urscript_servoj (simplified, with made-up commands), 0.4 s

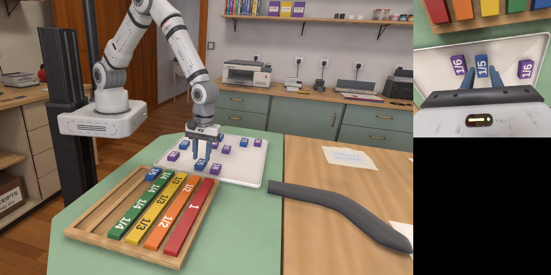R joints 35 40 103 0 38 -111, 499 -312 905, -1 1 -100, -97 25 1, 34. Torso joints 544. Base. Camera 547 -1098 1295, -4 93 -37, 100 6 6
servoj([0.6190, 0.6935, 1.7906, 0.0056, 0.6686, -1.9394])
rq_move(177)
set_torso([0.544])
set_base([0.000, 0.000, 0.0000])

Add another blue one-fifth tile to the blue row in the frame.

servoj([0.6191, 0.7277, 1.7936, 0.0057, 0.6323, -1.9323])
rq_move(154)
